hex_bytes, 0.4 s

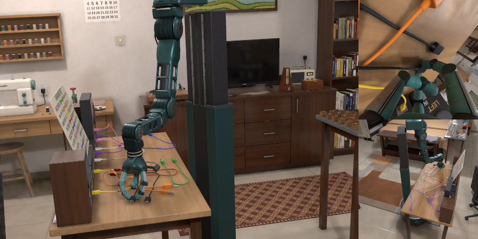R -201 618 1404, -5 82 -57, -6 -57 -82, 27, tips 0 29 107, 16 9 150, -16 9 150. Base. Camera 628, -1 23 97, 100 5 0

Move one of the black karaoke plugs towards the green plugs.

8E08385C57E996760DE9F800800800800800800800800800800800800
